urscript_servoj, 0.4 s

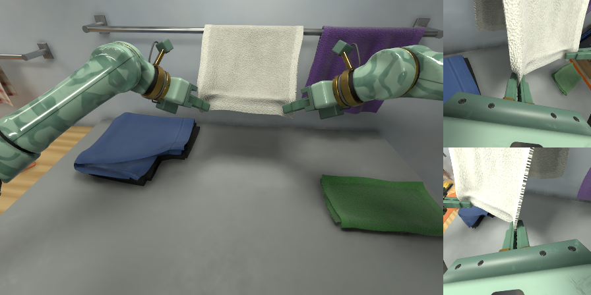R joints 128 40 -115 90 -73 33 -3, 681 -117 1020, 53 60 -60, 63 -75 -20, 3. L joints 89 35 -57 89 97 -71 33, 682 96 1017, 52 -60 -60, -63 -75 20, 4. Torso joints 212. Base. Head 5 38. Camera 210 7 1257, 78 7 -62, 9 -100 0
servoj([2.2259, 0.7017, -2.0025, 1.5667, -1.2726, 0.5725, -0.0536]) # right
rq_move(248) # right
servoj([1.5496, 0.6070, -0.9874, 1.5574, 1.6886, -1.2460, 0.5753]) # left
rq_move(245) # left
set_torso([0.212])
set_base([0.000, 0.000, 0.0000])
set_head([0.0877, 0.6623])

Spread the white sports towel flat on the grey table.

servoj([2.3724, 0.7701, -2.0277, 1.7263, -1.2846, 0.7071, 0.0550]) # right
rq_move(255) # right
servoj([1.6365, 0.6830, -1.0093, 1.7190, 1.8327, -1.3809, 0.8065]) # left
rq_move(255) # left
set_base([0.000, 0.000, -0.0002])
set_head([0.0892, 0.6626])
